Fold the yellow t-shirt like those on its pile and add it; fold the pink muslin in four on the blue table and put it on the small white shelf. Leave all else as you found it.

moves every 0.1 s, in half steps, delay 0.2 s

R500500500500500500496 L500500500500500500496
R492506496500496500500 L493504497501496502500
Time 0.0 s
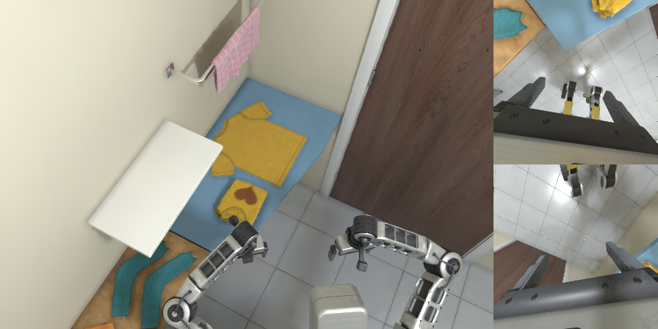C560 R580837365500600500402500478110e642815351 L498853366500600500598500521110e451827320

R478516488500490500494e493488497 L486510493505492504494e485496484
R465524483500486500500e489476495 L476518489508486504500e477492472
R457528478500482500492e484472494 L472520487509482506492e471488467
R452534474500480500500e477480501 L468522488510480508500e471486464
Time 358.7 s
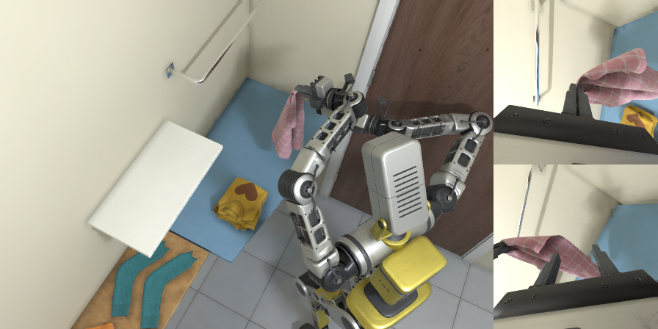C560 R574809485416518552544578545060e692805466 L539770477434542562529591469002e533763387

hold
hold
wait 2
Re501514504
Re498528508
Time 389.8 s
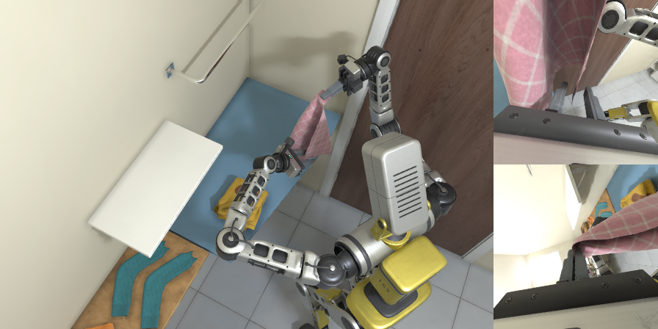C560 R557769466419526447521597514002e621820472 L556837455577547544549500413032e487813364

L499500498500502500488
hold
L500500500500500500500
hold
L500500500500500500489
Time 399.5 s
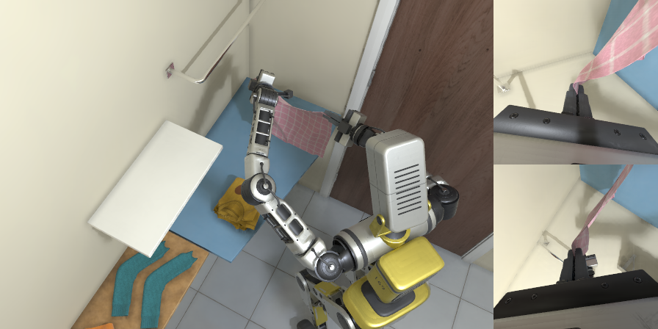C560 R565797474435523573463574444002e629841468 L510798512491554583465577446002e507785396

R470500479501492502500 L460500464498492501500 B502500476
R470500479501490502500 L456500462498490501500e478490462 B502500477
R468500480500490500500 L456500462500490500500 B503500477
R468500480500490500500 L456498462500492500500 B503500477
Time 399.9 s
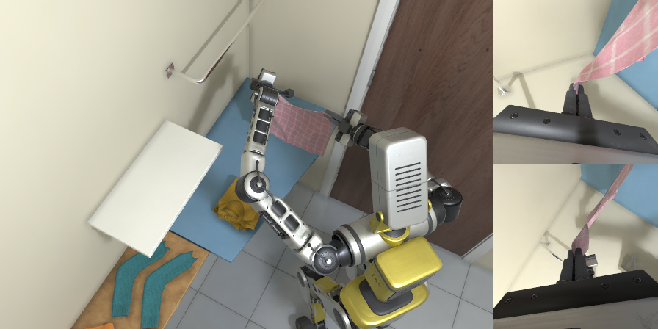C560 R565797474436522573463574445002e632841467 L511798513492555583464576446002e503785397

R468500480500492500500 L457502464500492500500 B503500478
R471500481500492500500 L457500464500492500500 B502500479
R471498481500492500500 L460500464500490500500 B502500480
R469500482500490500500 L462500468500492500500 B502500482
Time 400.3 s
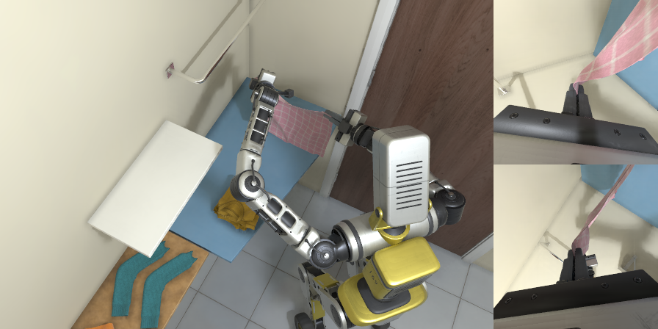C560 R565797474436523573463575445002e634840465 L511798513492554584464577447002e499784398

R473500484500492500500 L463500469500492500500e484496468 B502500484
R474500486498492501500 L464500471498494501500 B502500486
R478498485498494501500 L469500475500494500500 B501500489
R481500489500494500500 L474500479500494500500 B501500491
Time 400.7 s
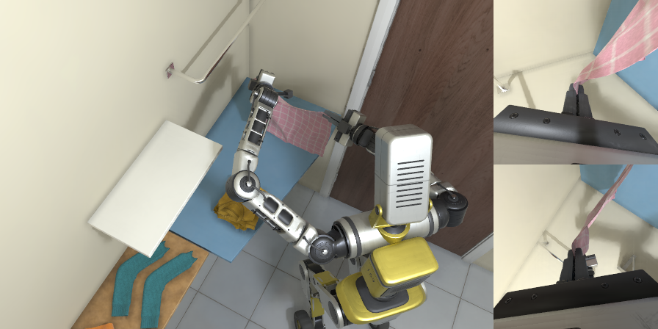C560 R564797474435523573464575444002e636840463 L509798512491554584465577446002e496785398

R485500491 L476500482500494500500 B501500494
R487500494500496500500 L481500486 B500500496
R489500495 L486502490500498500500
R492500496 L489500490500498500500
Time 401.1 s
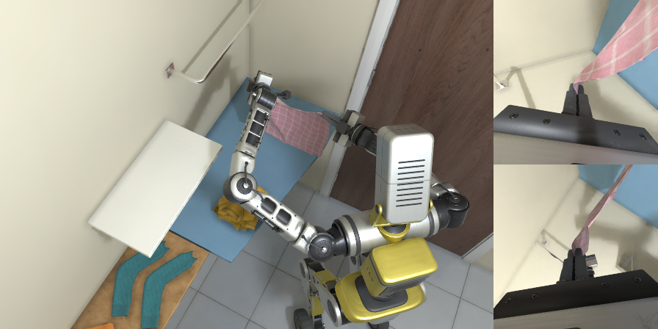C560 R563797473434523572464574443002e636840462 L507798510490554583466577446002e494785397

R495500496501498502500 L491500494
R494500499 L493500497
hold
hold
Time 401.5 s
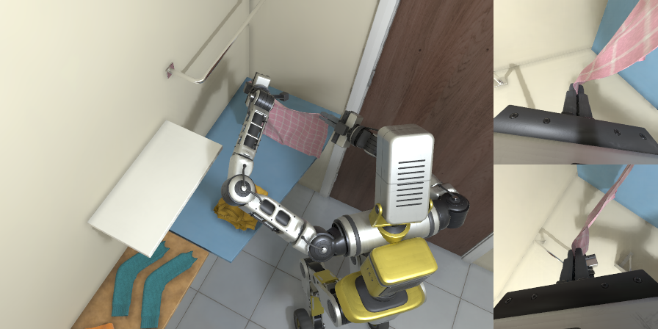C560 R561797472433523571465574443002e635840462 L505798509489554583466577445002e493786395

L500500500
hold
hold
hold
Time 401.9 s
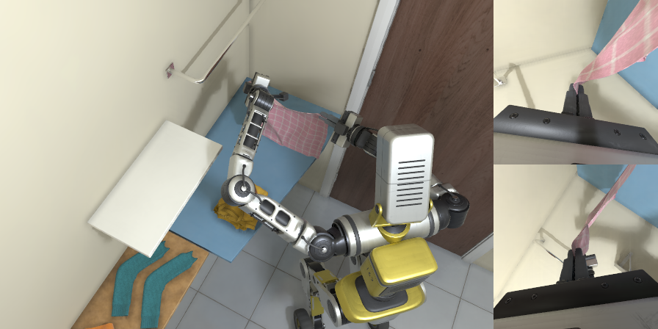C560 R561797472433522571465574443002e635840462 L505798508489554583466577445002e493786395

hold
hold
hold
hold
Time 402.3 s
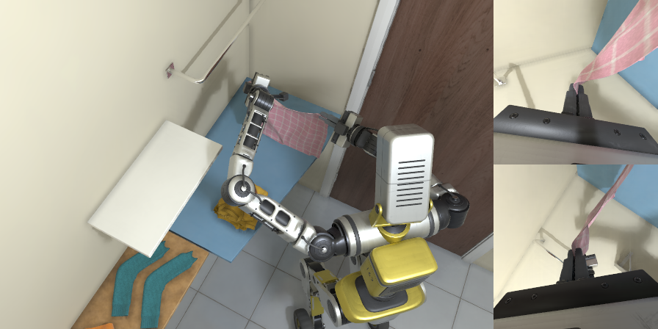C560 R561797472433522571465574443002e635840462 L505798508489554583466577445002e492786395

R502510499497500502500 L498512501498500501500
R502522499492502503500 L498522501496502501500
R502528499491502504500 L497528502
R501530497492500505500 L497528502497502499500
R503530498492500505500 L498530501496502501500
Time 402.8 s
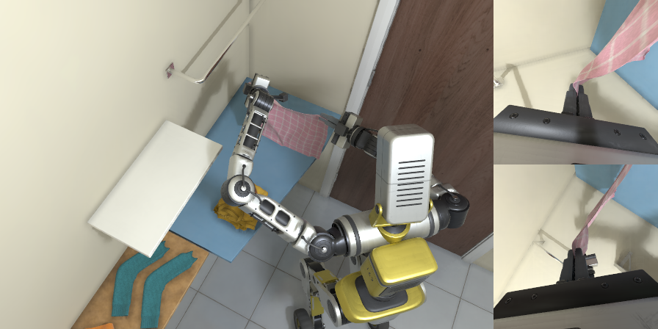C560 R561799472433524570464573441002e635842461 L505801509489556582466576444002e492787395

R504530499492500505500 L499530503
R503530501492500505500 L499530503496502501500
R501530502492500505500 L499530503494502502500
R505528504492500505500 L503528508
